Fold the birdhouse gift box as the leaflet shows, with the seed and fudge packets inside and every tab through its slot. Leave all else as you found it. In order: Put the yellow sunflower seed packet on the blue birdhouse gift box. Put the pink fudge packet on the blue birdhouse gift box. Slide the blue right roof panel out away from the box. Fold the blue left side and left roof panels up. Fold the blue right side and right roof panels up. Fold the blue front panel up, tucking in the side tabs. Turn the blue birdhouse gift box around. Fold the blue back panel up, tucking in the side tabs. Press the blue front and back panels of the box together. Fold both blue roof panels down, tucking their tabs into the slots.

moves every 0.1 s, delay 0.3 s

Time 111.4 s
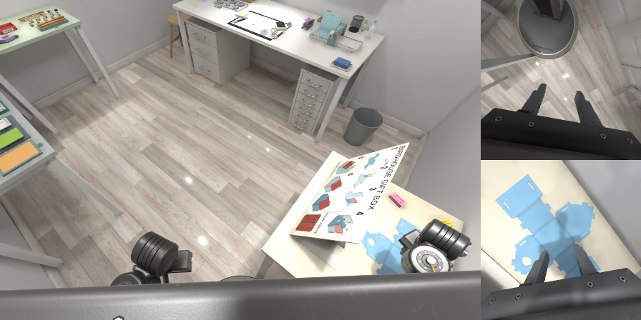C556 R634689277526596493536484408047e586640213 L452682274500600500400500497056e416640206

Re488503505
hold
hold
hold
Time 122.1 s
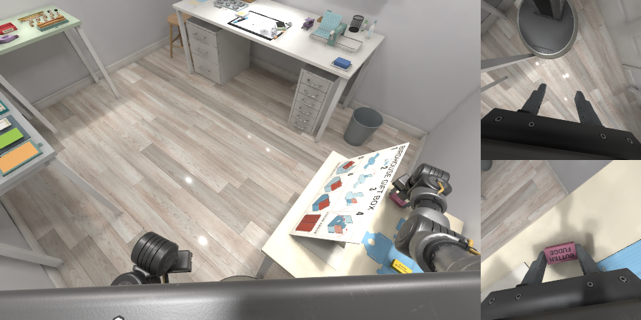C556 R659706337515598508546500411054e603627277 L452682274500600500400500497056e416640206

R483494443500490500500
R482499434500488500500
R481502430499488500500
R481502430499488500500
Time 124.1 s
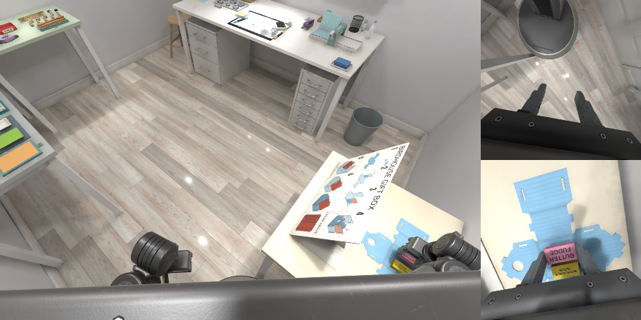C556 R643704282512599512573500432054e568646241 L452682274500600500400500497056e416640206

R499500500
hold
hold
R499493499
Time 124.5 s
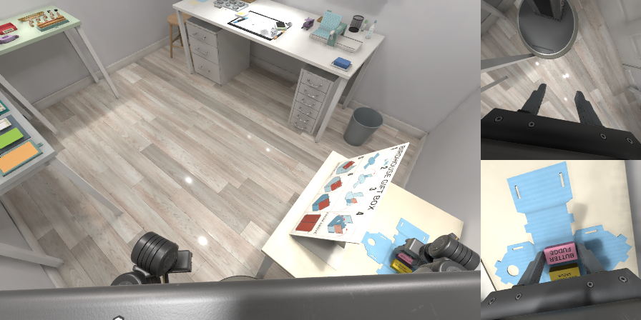C556 R643706282512598512573500432068e569646240 L452682274500600500400500497056e416640206

R497481497
R492473489495498497500
R483475476488495491500
R474481464482493487500
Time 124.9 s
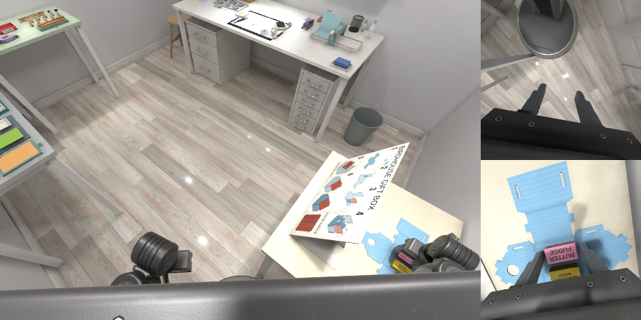C556 R642705282512598513573500432068e567646242 L452682274500600500400500497056e416640206

R465486457480492486500
R457490456483492489512e536473409
R450493459488493493500e524472430
R445494466495496499500e499478449
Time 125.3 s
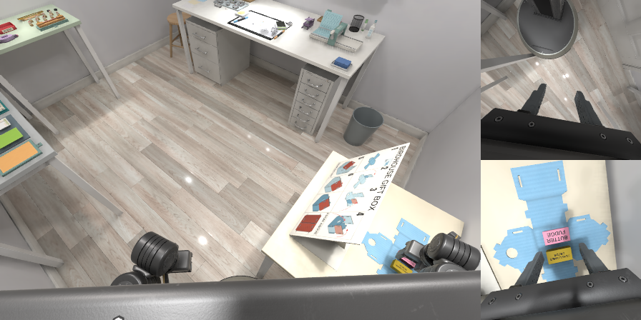C556 R637696274521598500576484437068e567645224 L452683274500600500400500497056e416640206

R442495473502498504500e477483459
R440495479506500507500
R438496483507501508500
R439496490507501508516
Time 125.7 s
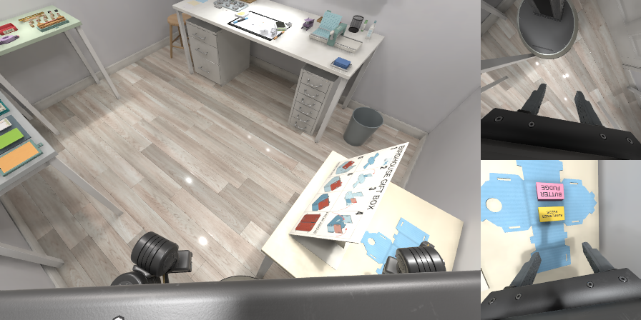C556 R616692259532594487578466448080e574633192 L452682274500600500400500497056e416640206

R440498497506500508500
R442498504504499507500
R443498510502499505500e517503506
R444498514501499504500
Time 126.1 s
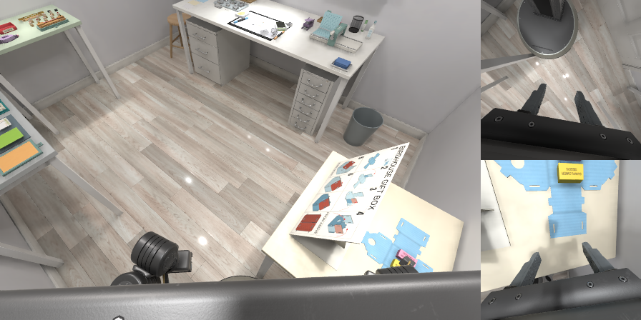C556 R597691254524597494580477445080e567629183 L452682274500600500400500497056e416640207

R444498517500499504500
R450498517
R457498515500500503500
R472499510
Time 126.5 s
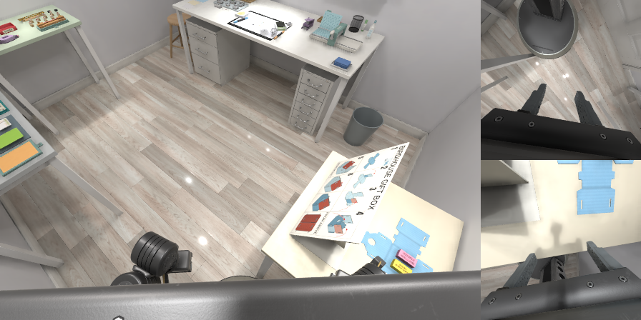C556 R572689258517599499582485445096e573630185 L452682274500600500400500497056e416640206

R486500505
hold
hold
hold
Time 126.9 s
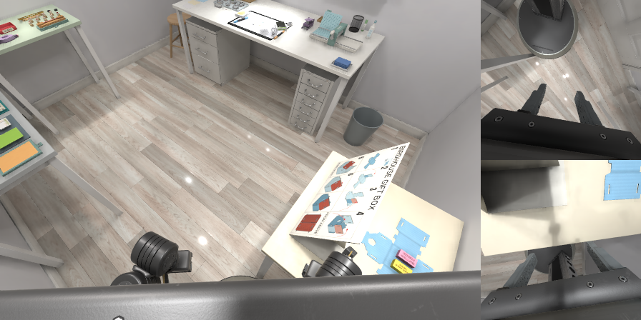C556 R558688263514599499583488445096e571634191 L452682274500600500400500497056e416640206

hold
B500500498
B500500494
B500500488
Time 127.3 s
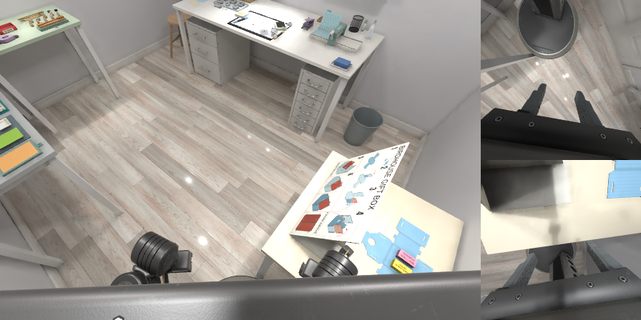C556 R557689263514599499583488445096e570634192 L452682274500600500400500497056e416640206

B499500483
B499500478
B499500474
R501500499 B499500469
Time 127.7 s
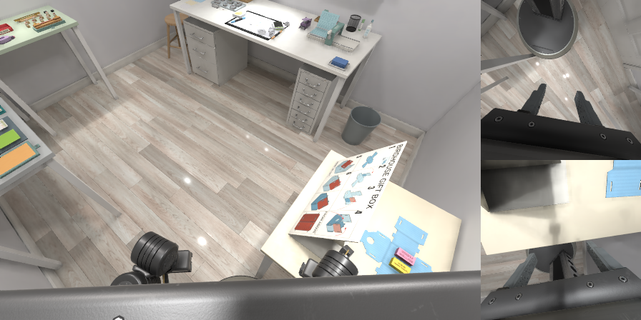C556 R557688263514599499583488445096e570634191 L452682274500600500400500497056e416640207

B499500464
B499500460
R500500500 B499500455
B498500452
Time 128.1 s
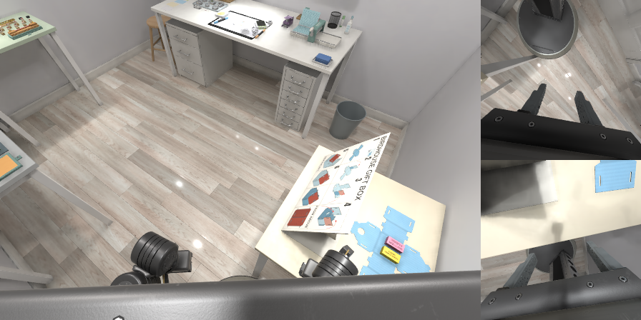C556 R557689263514599499583488445096e570634192 L452682274500600500400500497056e416640206

L501500500 B498500448
B498500444
B498500440
L500500501 B498500435
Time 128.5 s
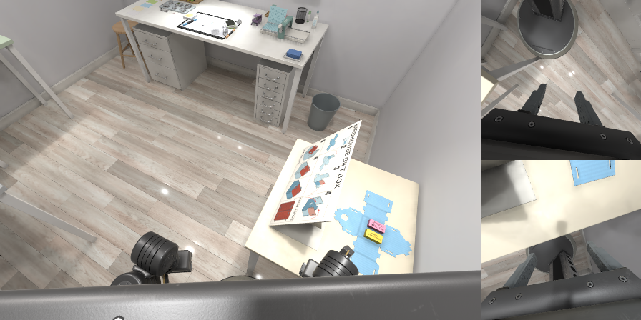C556 R557689263514599499583488445096e570634190 L452682274500600500400500497056e416640208

B498500433
B498500429
B498500426
B497500424
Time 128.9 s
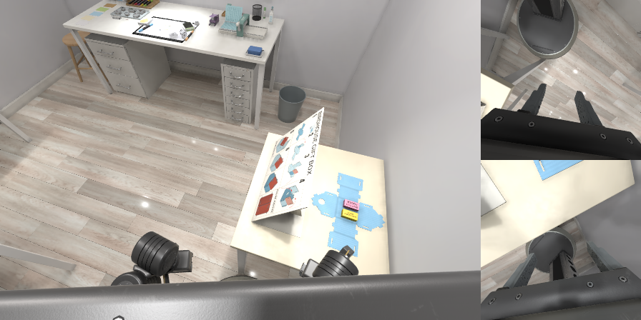C556 R557689263514599499583488445096e570634190 L452682274500600500400500497056e416640209

B497500420
B497500419
B498500417
B497500416
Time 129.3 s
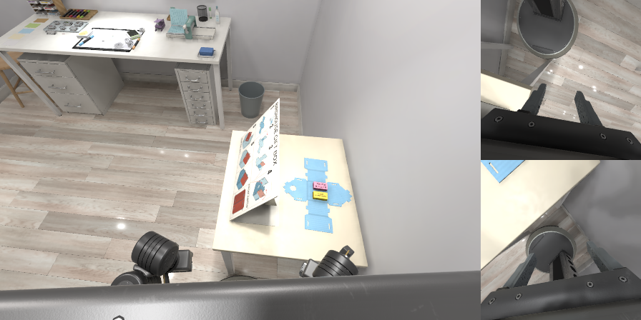C556 R557689263514599499583488445096e569634189 L452682274500600500400500497056e416640209

R500500500 B497500412
B497500411
B497500411
B497500411
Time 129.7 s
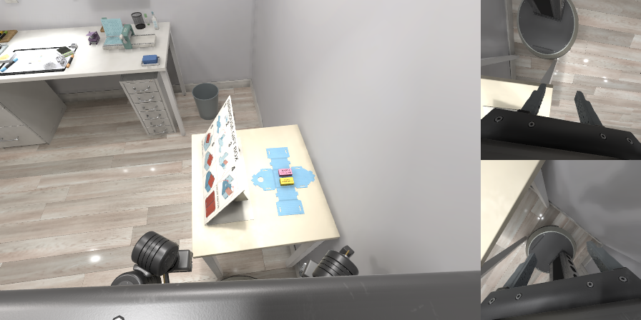C556 R557689263514599499583488445096e570634192 L452682274500600500400500497056e416640206

B497500410
B497500410
B497500411
B497500410
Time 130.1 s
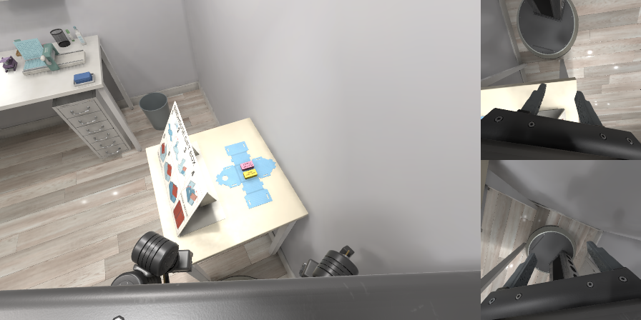C556 R557689263514599499583488445096e570634192 L452682274500600500400500497056e416640207

B497500410
B497500410
B497500413
B497500415
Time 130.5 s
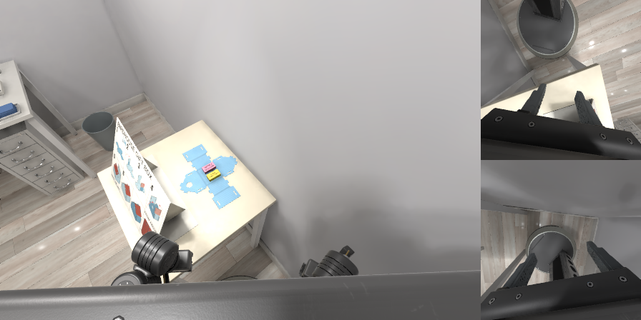C556 R557689263514599499583488445096e569634189 L452682274500600500400500497056e416640209

B497500416
B497500417
B497500419
B497500421
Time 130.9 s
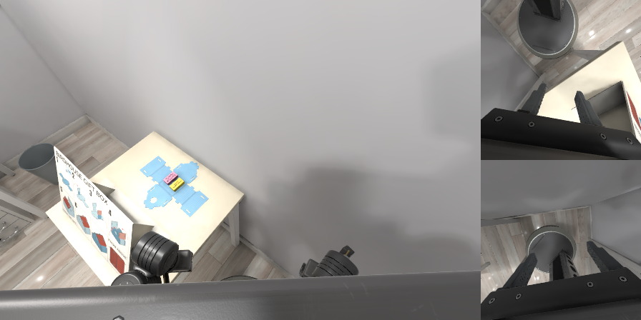C556 R557689263514599499583488445096e570634192 L452682274500600500400500497056e416640206

B498500425
B498500427
B498500431
B497500435
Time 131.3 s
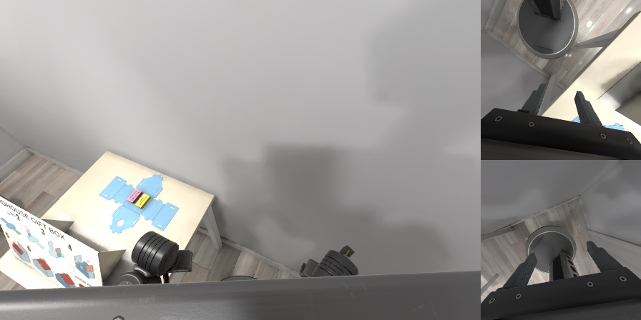C556 R557689263514599499583488445096e569634190 L452682274500600500400500497056e416640209

B497500438
B498500442
B498500446
B498500450
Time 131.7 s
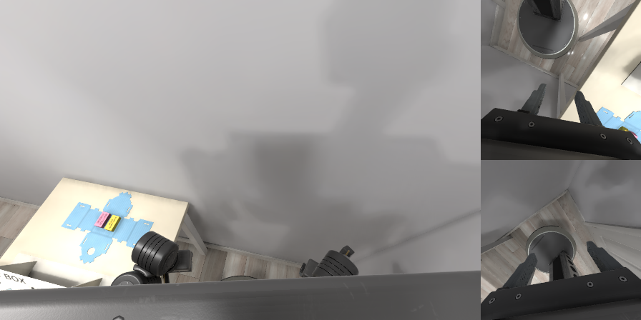C556 R557689263514599499583488445096e570634191 L452682274500600500400500497056e416640206

B498500454
B499500459
B499500463
B499500467
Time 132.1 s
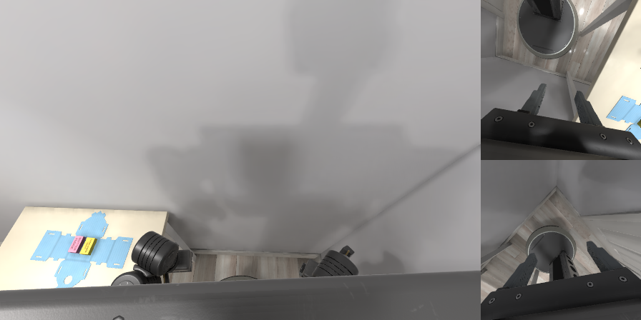C556 R557689263514599499583488445096e570634192 L452682274500600500400500497056e416640206

B499500472
L499500499 B499500476
B499500481
B499500486
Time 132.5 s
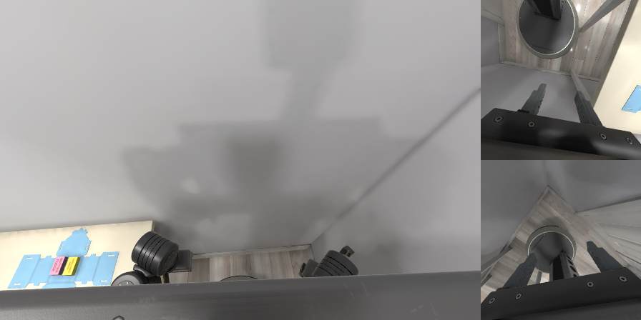C556 R557689263514599499583488445096e570634192 L452682274500600500400500497056e416640207

R499500501 B500500491
hold
B499500499
B498500500
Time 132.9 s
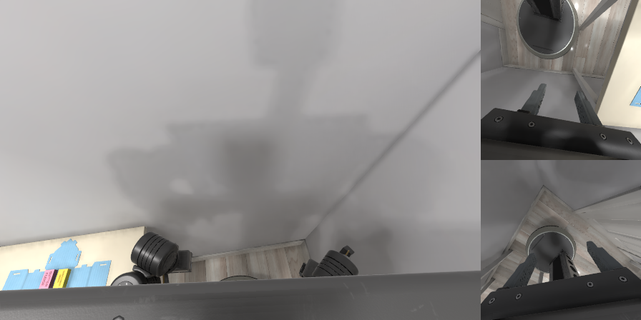C556 R557689263514599499583488445096e570634192 L452682274500600500400500497056e416640206

B496500500
B494500500
B492500500
B491500500
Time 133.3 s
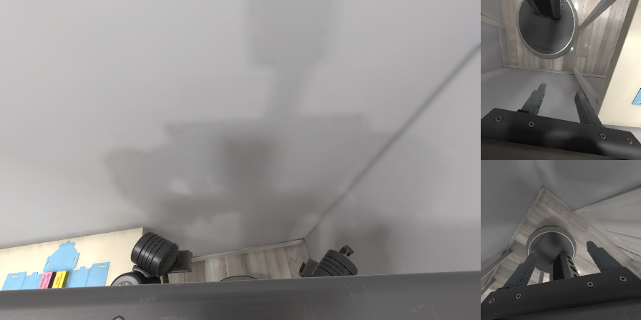C556 R557689263514599499583488445096e570634191 L452682274500600500400500497056e416640206

B491500500
B490500500
B490500500
B490500500
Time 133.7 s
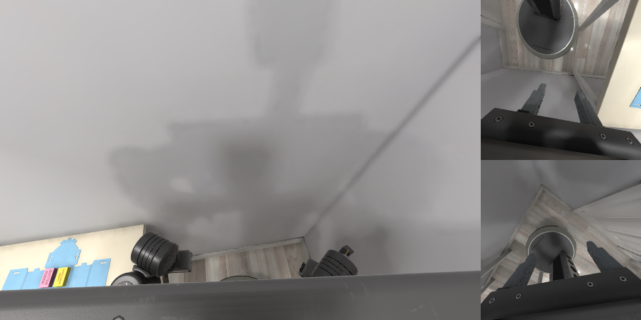C556 R557689263514599499583488445096e570634192 L452682274500600500400500497056e416640206

B490500500
B491500500
B492500500
B493500500
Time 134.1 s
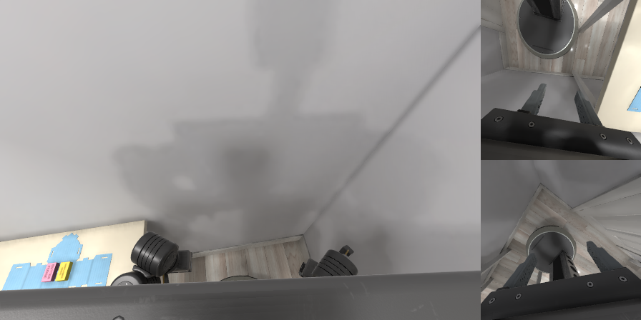C556 R557689263514599499583488445096e570634192 L452682274500600500400500497056e416640206

B495500500
B497500500
hold
hold
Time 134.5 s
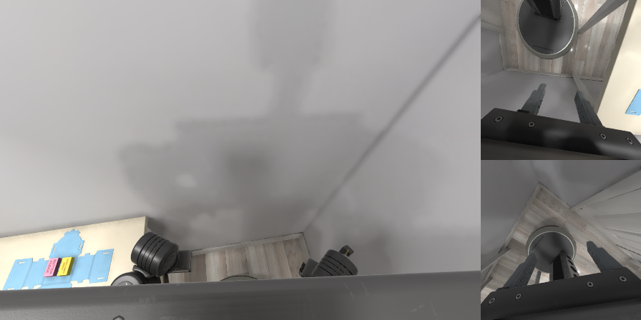C556 R557689263514599499583488445096e570634192 L452682274500600500400500497056e416640206

hold
hold
hold
hold
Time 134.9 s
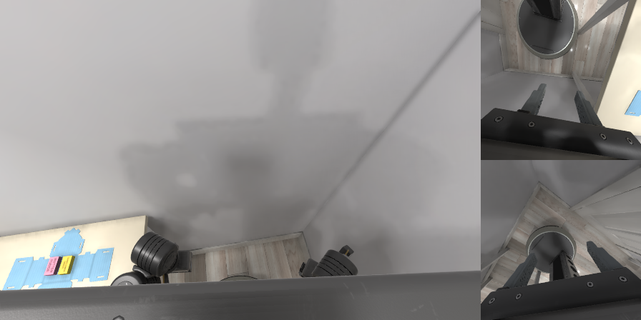C556 R557689263514599499583488445096e570634192 L452682274500600500400500497056e416640206

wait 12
B500500501
B500500505
B500500507
B500500506
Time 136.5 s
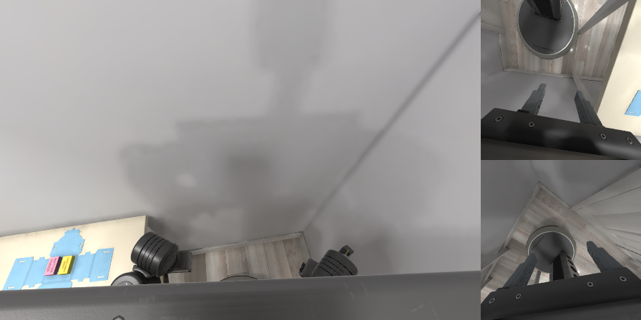C556 R557689263514599499583488445096e570634192 L452682274500600500400500497056e416640206

hold
hold
hold
hold
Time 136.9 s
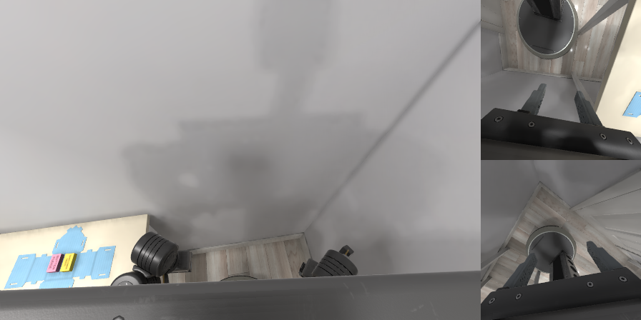C556 R557689263514599499583488445096e570634192 L452682274500600500400500497056e416640206

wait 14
B502500500
B512500500
B528500500
B540500500
